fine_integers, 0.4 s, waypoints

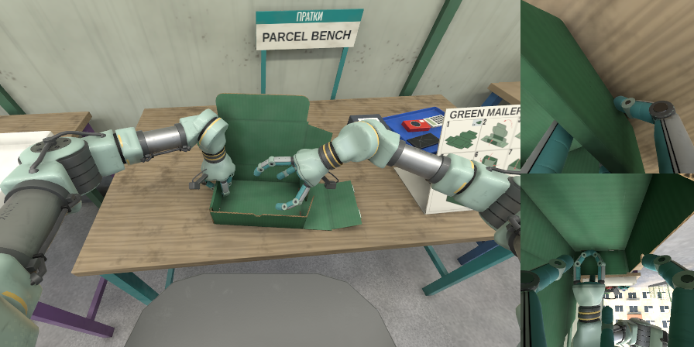R 483 -37 124, 5 75 -66, -83 40 39, 100, tips 0 -58 147, 51 29 147, -50 29 147. L 545 114 17, 0 -3 -100, 8 100 -3, 3, tips 0 18 144, 4 -2 144, -6 -2 144. Base. Head 0 48. Camera 103 -1 590, 67 0 -75, 0 -100 0
48319,-3676,12398,-11702,22475,9753,9982,0,-5777,14665,5086,2913,14681,-4956,2884,14697,54477,11434,1730,1284,31366,-496,346,0,1796,14399,404,-208,14437,-636,-207,14360,0,0,0,-3,8380

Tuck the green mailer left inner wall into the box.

46137,2171,11664,-12131,26556,4717,10007,0,-5724,14640,5059,2884,14685,-4980,2910,14696,54392,11404,1082,1314,31395,-540,389,0,717,13934,-1146,696,13334,785,496,13435,-8,10,3,2,8380
